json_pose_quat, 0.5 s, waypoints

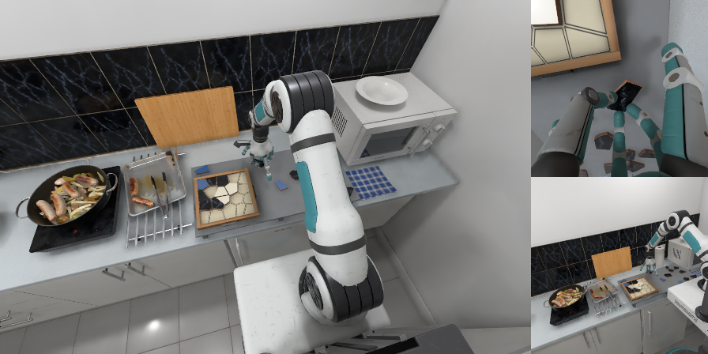R 646 33 124, 0 0 -100, 44 -90 0, 22, tips 0 -19 147, 92 -30 144, 12 15 147, -12 15 147, -100 -32 140. Base. Camera 14 170 898, 57 -14 -81, -24 -97 0
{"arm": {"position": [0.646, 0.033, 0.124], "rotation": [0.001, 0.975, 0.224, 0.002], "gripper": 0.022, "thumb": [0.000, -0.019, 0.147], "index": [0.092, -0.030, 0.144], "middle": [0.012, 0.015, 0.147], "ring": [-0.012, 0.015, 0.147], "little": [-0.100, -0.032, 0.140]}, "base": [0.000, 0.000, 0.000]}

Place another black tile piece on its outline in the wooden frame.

{"arm": {"position": [0.582, 0.081, 0.127], "rotation": [0.000, 0.823, 0.568, -0.003], "gripper": 0.007, "thumb": [0.000, -0.010, 0.142], "index": [0.089, -0.028, 0.145], "middle": [0.008, 0.009, 0.143], "ring": [-0.006, 0.008, 0.143], "little": [-0.100, -0.033, 0.140]}}
